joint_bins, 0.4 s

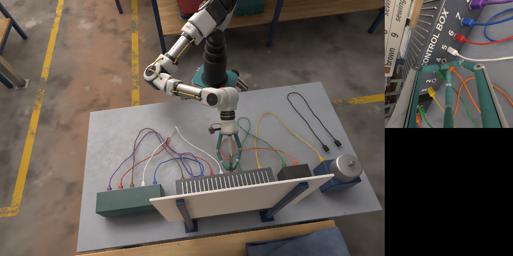R joints -35 59 63 113 -146 77 51, 428 -763 59, 40 -67 -62, -31 54 -78, 6, tips 0 -5 197, 10 2 199, -13 6 199. Torso joints 220. Base. Camera 506 -1121 1039, -27 40 -87, 88 47 -6

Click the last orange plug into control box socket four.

130 132 125 121 128 125 128 0 128 128 128 128 128 128 128 128 128 128 128 128 128
